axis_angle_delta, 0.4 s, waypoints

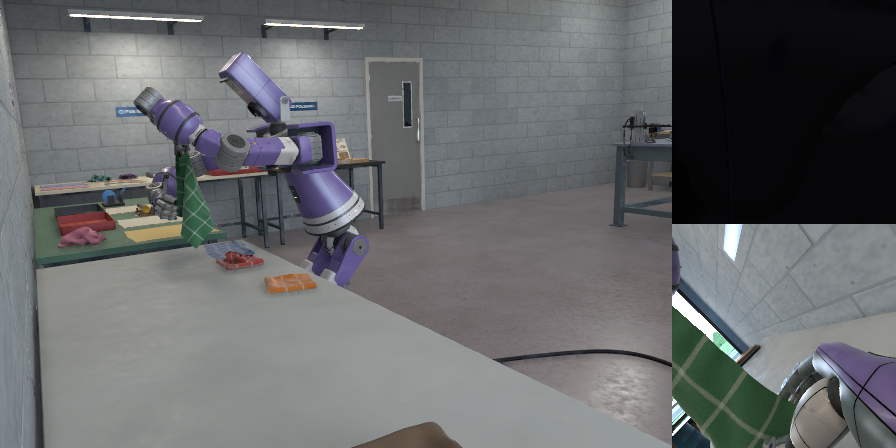R 484 26 992, -59 76 -26, 79 61 0, 37, tips 15 21 124, 21 72 125, 4 74 125, -13 73 122. L 463 55 1183, -16 -17 -97, 65 72 -24, 0, tips 15 -44 123, 22 -55 126, 4 -52 124, -13 -49 122. Base. Camera 905 1916 1257, -47 -86 -18, -87 48 -5

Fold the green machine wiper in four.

right position: 0.0 0.0 0.0; rotation: 0.45 -0.07 -0.89 0.3; gripper: 2.7; thumb: 0.0 0.5 0.0; index: 0.0 -0.6 0.0; middle: 0.0 -0.6 0.0; ring: 0.0 -0.6 0.0
left position: 0.1 0.0 0.0; rotation: 0.01 0.02 1.00 0.5; thumb: 0.4 -2.8 -1.5; index: -0.2 2.1 -1.0; middle: 0.1 0.8 -0.4; ring: 0.0 -0.1 0.0
base: -0.1 0.0 0.0
